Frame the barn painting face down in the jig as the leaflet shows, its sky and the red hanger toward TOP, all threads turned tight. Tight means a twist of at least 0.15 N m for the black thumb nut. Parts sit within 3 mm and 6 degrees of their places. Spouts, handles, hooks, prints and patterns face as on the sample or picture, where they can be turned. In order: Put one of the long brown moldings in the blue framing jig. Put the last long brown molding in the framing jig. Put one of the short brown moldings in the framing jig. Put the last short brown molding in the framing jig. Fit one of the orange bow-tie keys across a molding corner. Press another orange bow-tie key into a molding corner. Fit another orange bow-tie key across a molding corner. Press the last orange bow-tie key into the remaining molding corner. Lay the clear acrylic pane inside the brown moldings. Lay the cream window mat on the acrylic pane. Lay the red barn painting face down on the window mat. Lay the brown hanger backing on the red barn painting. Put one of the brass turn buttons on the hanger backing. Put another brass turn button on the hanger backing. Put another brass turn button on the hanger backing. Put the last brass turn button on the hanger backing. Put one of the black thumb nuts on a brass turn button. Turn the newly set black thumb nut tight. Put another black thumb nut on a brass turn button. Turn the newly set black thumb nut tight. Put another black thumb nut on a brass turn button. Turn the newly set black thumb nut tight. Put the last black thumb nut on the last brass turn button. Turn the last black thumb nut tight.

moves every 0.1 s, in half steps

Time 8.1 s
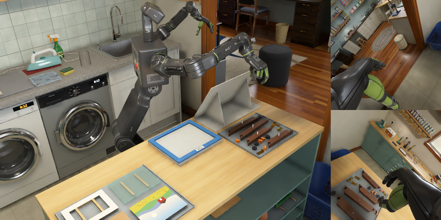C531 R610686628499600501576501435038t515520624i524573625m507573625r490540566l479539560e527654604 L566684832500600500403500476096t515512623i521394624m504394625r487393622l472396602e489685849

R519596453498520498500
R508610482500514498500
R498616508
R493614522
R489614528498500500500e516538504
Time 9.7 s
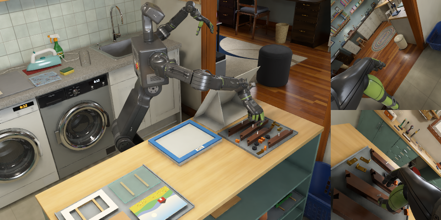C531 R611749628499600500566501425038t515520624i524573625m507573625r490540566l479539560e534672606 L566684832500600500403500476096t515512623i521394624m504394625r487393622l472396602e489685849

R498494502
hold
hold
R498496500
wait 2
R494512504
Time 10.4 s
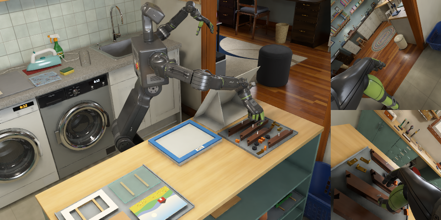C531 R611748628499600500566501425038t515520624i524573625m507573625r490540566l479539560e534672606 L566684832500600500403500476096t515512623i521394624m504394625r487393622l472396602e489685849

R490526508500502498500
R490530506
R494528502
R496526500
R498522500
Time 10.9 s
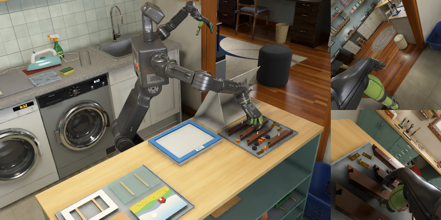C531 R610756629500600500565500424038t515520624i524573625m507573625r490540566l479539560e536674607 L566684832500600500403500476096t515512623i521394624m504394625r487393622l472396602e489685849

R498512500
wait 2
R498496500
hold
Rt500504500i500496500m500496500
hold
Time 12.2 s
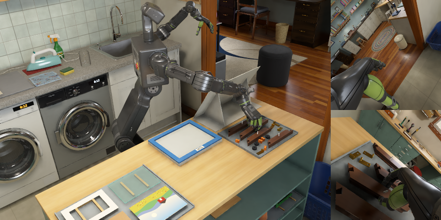C531 R610758629500600500565500424028t515524624i524567625m507567625r490540566l479539560e537675608 L566684832500600500403500476096t515512623i521394624m504394625r487393622l472396602e489685849

Rt501515496i499494498m499493497r500500497l501500497
Rt501516496i499493498m499492497r500500497
R498484500t501516496i499492498m500492497r500500497l501501497
R498460500r500500497
R494434498500494500500m500492498r500500497l500500498
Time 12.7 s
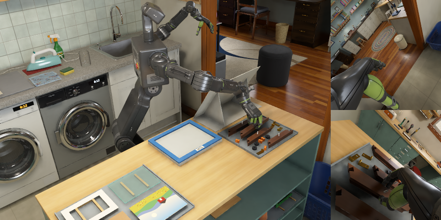C531 R610753629500600500566500425025t515526624i523566625m507566625r490540561l479540555e536674607 L567684832500600500403500476096t515512623i521394624m504394625r487393622l472396602e489685849

R486412492500484500500r500500497l500500498
R478416483500472500500
R467444473500460500500r500501497l500501498
R461472467500452500500
R461484465500450500500
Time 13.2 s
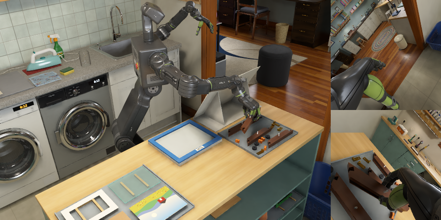C531 R604738624500600500584500446025t515526624i523566625m507566625r490541558l479540553e518674596 L566684832500600500403500476096t515512623i521394624m504394625r487393622l472396602e489685849

R461488467500450500500r500501498l500501498
R459488471500450500500
R457488473500450500500
R455488475500448500500r499502499
R451490477500448500500e434526494
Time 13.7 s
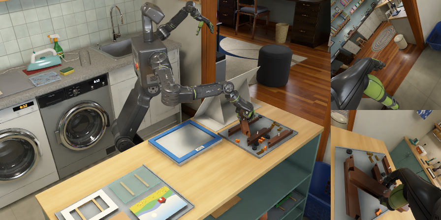C531 R592735615500600500600500495025t515526624i523566625m507566625r490543556l478541551e497681591 L566684832500600500403500476096t515512623i521394624m504394625r487393622l472396602e489685849

R449492481500450500500e442526498
R450494485500450500500e448518499
R448494485500448500500e456514501
R444494487500448500500e460518503
R442494492500448500500e464520505
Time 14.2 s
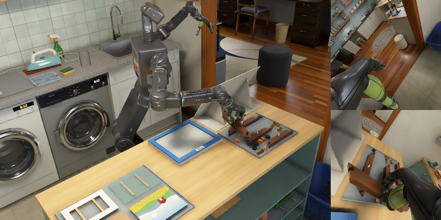C531 R578735611501600500592499540025t515526624i523566625m507566625r490543555l478541551e483686591 L566684832500600500403500476096t515512623i521394624m504394625r487393622l472396602e489685849

R440494496500448500500e470516505
R438496498500448500500e472514505
R436498500500450500500e474514505
R434498502500450500500e474516507
R432498506498448500500
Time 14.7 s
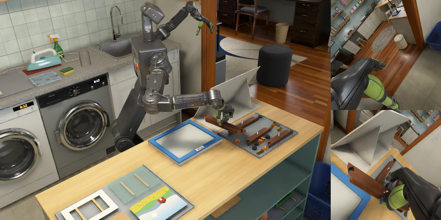C531 R563734610501600501567499574025t515526624i523566625m507566625r490543555l478541551e475691592 L566684832500600500403500476096t515512623i521394624m504394625r487393622l472396602e490685849

R430500508500448502500
R426502510500450502500
R424502512500450500500
R424502516500450500500e470510509
R423502520500450502500
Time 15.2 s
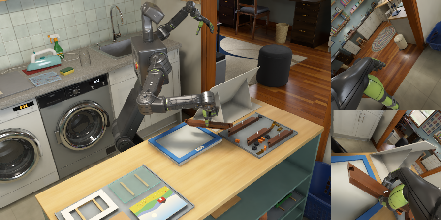C531 R542735613501600501522499597025t515526624i523566625m507566625r490543555l478541551e467693594 L566684832500600500403500476096t515512623i521394624m504394625r487393622l472396602e489685849

R421504522498450502500
R417506524498448500500
R415508526500448500500
R413508528500450502500e458460507
R413508530500450502500e458440505
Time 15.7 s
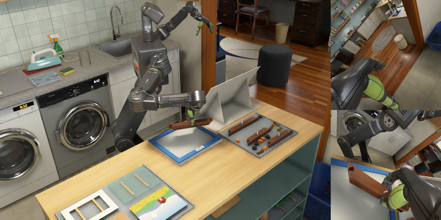C531 R520738620501600500475500597025t515526624i523566625m507566625r490543555l478541551e457690597 L566684832500600500403500476096t515512623i521394624m504394625r487393622l472396602e489685849

R411508532500450502500e458436509
R413512532500452500500e464436513
R415522532500452500500e468442513
R433532526500462500500e484450508
R462538513500478502500e504470498
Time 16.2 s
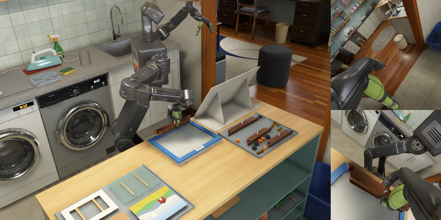C531 R499744627501600500439500580025t515526624i523566625m507566625r490543555l478541551e448674600 L566684833500600500403500476096t515512623i521394624m504394625r487393622l472396602e489685849

R486532504500492502500
R498516500
hold
hold
hold
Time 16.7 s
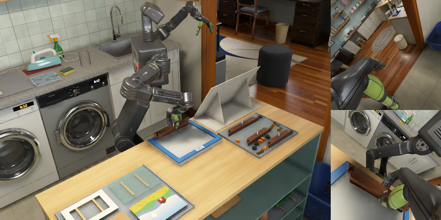C531 R498747627500600500438500578025t515526624i523566625m507566625r490543555l478541551e450673599 L566684832500600500403500476096t515512623i521394624m504394625r487393622l472396602e489685849

hold
hold
R500500500
R500502500
hold
R500498500
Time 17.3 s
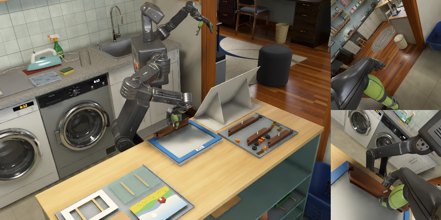C531 R498748627500600500438500578025t515526624i523566625m507566625r490543555l478541551e450673599 L566684832500600500403500476096t515512623i521394624m504394625r487393622l472396602e489685849

hold
hold
R504506500502502504500
R506516500502502506500
R506520500502502506500
R502516500500500504500
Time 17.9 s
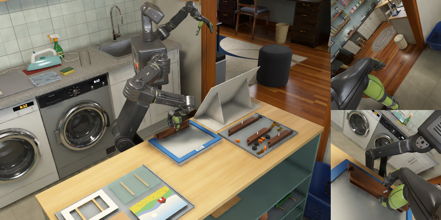C531 R499751627496600502439496579025t515526624i523566625m507566625r490543555l478541551e453674597 L566684832500600500403500476096t515512623i521394624m504394625r487393622l472396602e489685849

R502510502
R502506504500500498500
R498506504504500496500
R496508502506500494500
R494508502
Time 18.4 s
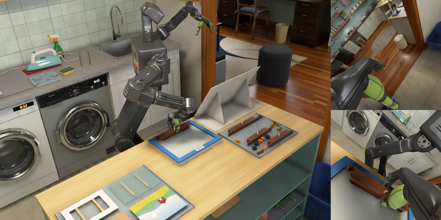C531 R499754628498600504439496579025t515526624i523566625m507566625r490543555l478541551e454674597 L566684832500600500403500476096t515512623i521394624m504394625r487393622l472396602e489685849

R494506502t502515496m499491496
hold
R498500502
hold
hold
Rt501512498i500495499m500494498
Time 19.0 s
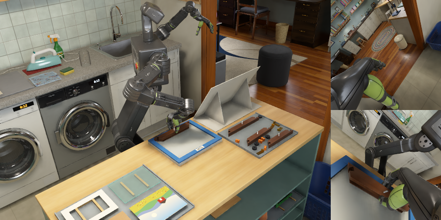C531 R499755628499600504439496579025t515526624i523566625m506566625r490543555l478541551e453675597 L566684832500600500403500476096t515512623i521394624m504394625r487393622l472396602e489685849

Rt500504499i500498499m500498499
Rt500499500i500501500m500501500
Rt500497500i500503500m500503500
Rt500496500i500505500m500504500
hold
Ri500503500m500504500r500499502l500499501
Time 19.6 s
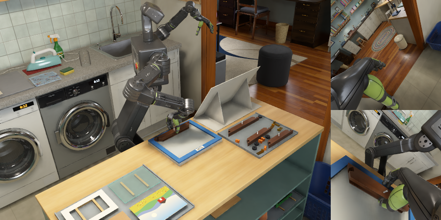C531 R499755628499600504439496579034t515521624i524571625m506570625r490543555l478541551e453675597 L566684832500600500403500476096t515512623i521394624m504394625r487393622l472396602e489685849

Ri500502500r501496503l501497503
R500494500r500499505l501498505
R500474500r500499504
R504450500r500500506e482494508
R522428493r500499505l500501503e494494504 Le500502500
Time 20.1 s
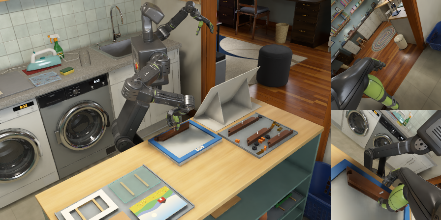C531 R499749628499600504439496579037t515521624i524573625m506573625r490541562l479539556e451674598 L566684832500600500403500476096t515512623i521394624m504394625r487393622l472396602e490685849

R546420485l500500504e520498491
R579440474500500500500r500500502l500500502
R605468465l500500501
R619482461498500500500
R621486465
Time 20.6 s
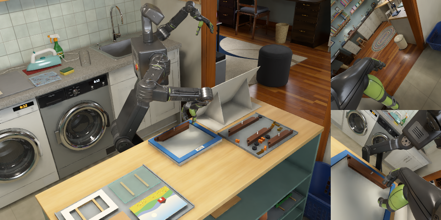C531 R521736621499600503439496579037t515520624i524573625m506573625r490540566l478539559e469674592 L566684832500600500403500476096t515512623i521394624m504394625r487393622l472396602e490685849

R619486471l501500501
R617488475498502498500
R618490483
R620490491498500498500
R622494501e621500521
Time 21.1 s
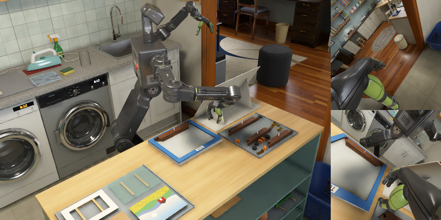C531 R553734615499600503440497580037t515520624i524573625m506573625r490540566l479539560e499676591 L566684832500600500403500476096t515512623i521394624m504394625r487393622l472396602e490686849

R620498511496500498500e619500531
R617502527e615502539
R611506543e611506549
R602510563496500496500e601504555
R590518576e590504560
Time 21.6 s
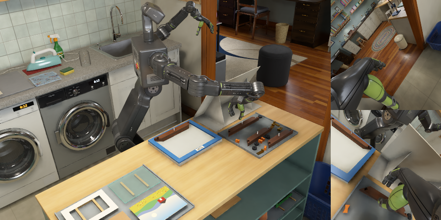C531 R586736626499600501440499580037t515520624i524573625m506573625r490540566l479539560e530677603 L567684832500600500403500476096t515512623i521394624m504394625r487393622l472396602e489685849

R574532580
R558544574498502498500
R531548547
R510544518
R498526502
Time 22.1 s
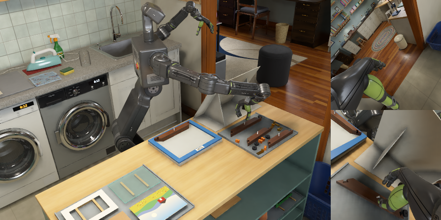C531 R597747639499600500440500580037t515520624i524573625m506573625r490540566l479539560e544682615 L567684833500600500403500476096t515512623i521394624m504394625r487393622l472396602e489685849

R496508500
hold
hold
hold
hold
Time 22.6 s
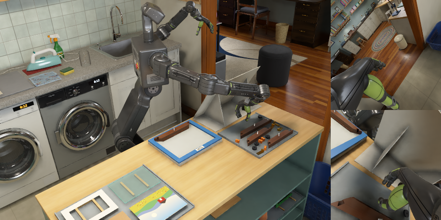C531 R597748639500600500440500580037t515520624i524573625m506573625r490540566l479539560e544682615 L566684832500600500403500476096t515512623i521394624m504394625r487393622l472396602e489685849

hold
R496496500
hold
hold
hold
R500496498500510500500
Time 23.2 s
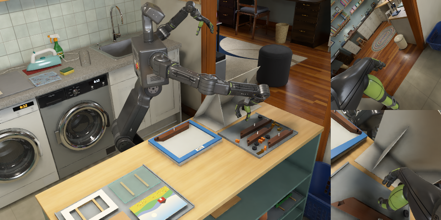C531 R597748639500600500441500581037t515520624i524573625m506573625r490540566l479539560e543682614 L566684832500600500403500476096t515512623i521394624m504394625r487393622l472396602e489685849

R504494494500524500500
R508494490500538500500
R512492488500548500500
R514492488500554498500
R514492486500556498500
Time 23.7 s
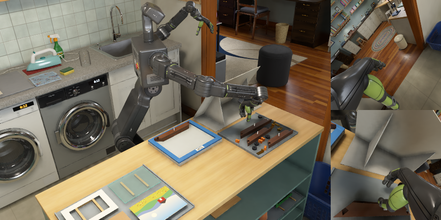C531 R600747636500600500478500597037t515520624i524573625m506573625r490540566l479539560e538682610 L566684832500600500403500476096t515512623i521394624m504394625r487393622l472396602e489685849

R514490486500558500500e471490475
R514492488500558500500e467488475
R516492488500558498500e465490475
R514492488500556498500e465492477
R514492488500558500500
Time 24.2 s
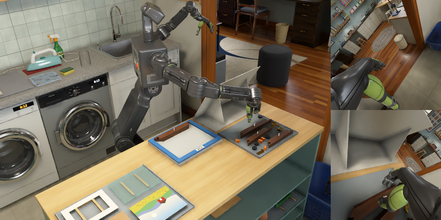C531 R604745633500600500525500597037t515520624i524573625m506573625r490540566l479539560e529679603 L566684832500600500403500476096t515512623i521394624m504394625r487393622l472396602e489685849

R514494488500558500500
R514494490500558498500
R514492490500558498500
R514494490500558500500
R516494490500556500500
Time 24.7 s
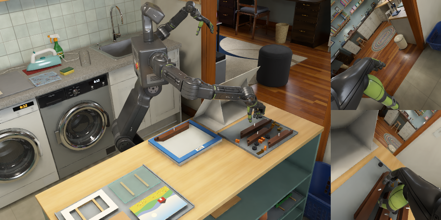C531 R609744629500600500575501566037t515520624i524573625m506573625r490540566l479539560e522678598 L566684832500600500403500476096t515512623i521394624m504394625r487393622l472396602e489685849

R516496492500556498500
R514496492500558498500
R512498494500560500500
R510498494500560500500
R510498496500558500500
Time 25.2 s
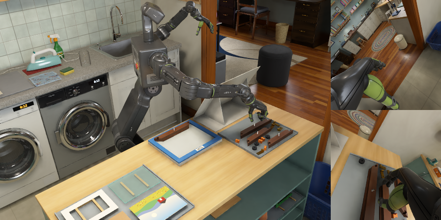C531 R613744627500600500598500519037t515520624i524573625m506573625r490540566l479539560e520677597 L566684832500600500403500476096t515512623i521394624m504394625r487393622l472396602e489685849

R508498498500558498500
R506500500500558498500
R504502502500560500500e526498511
R500504506500560500500
R498504508500558500500
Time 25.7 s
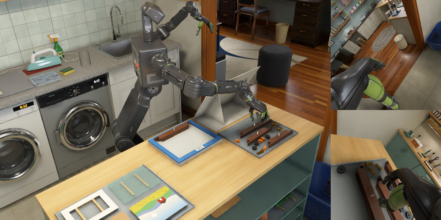C531 R615745628500600500594500466037t515520624i524573625m506573625r490540566l479539560e525677600 L566684832500600500403500476096t515512623i521394624m504394625r487393622l472396602e489685849

R494508510500558500500
R492506512500558500500
R490506512500556500500e541502527
R490506512500552500500e541500529
R490504510500542500500e531500523
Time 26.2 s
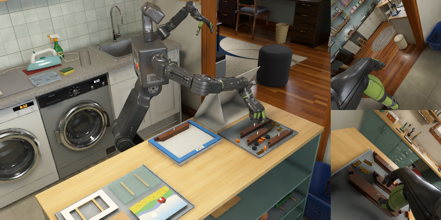C531 R613747630500600500569500427037t515520624i524573625m506573625r490540566l479539560e534678606 L566684832500600500403500476096t515512623i521394624m504394625r487393622l472396602e489685849

R492502506498528500500
R496500502498514500500
R498500502500504500500
hold
hold
R496512502
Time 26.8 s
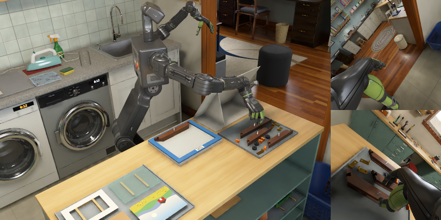C531 R613748631500600500558500419037t515520624i524573625m506573625r490540566l479539560e537679608 L566684832500600500403500476096t515512623i521394624m504394625r487393622l472396602e489685849

R496526502
R498532502
R498532502
R498528502
R498520500
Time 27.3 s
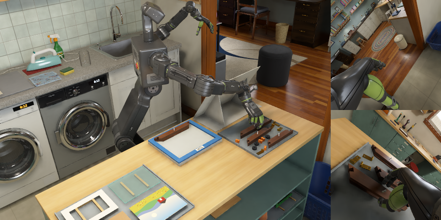C531 R612756632500600500558500419037t515520624i524573625m506573625r490540566l479539560e539681610 L566684832500600500403500476096t515512623i521394624m504394625r487393622l472396602e489685849

R498510500
hold
hold
hold
Rt500504500i500496500m500496500
hold
